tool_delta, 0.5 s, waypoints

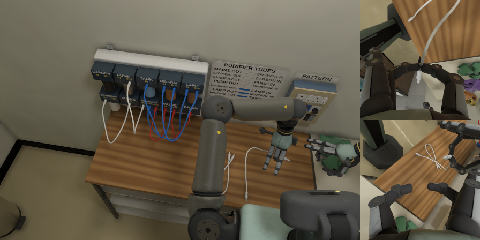R 579 1001 467, -61 79 0, -56 -43 70, 28, tips 0 -24 129, 23 100 132, 0 22 130, -23 102 129. L 432 1037 518, 8 96 -28, 60 18 78, 0, tips 0 11 129, 23 -87 141, 0 -7 131, -23 -89 140. Base. Camera 1329, 1 83 56, 100 -2 0

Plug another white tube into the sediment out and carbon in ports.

R496482525492515529501t500500500i500503497m500500500r500500500 L476506430494493457500t500496498i500490493m500506498r500495496 B500500500
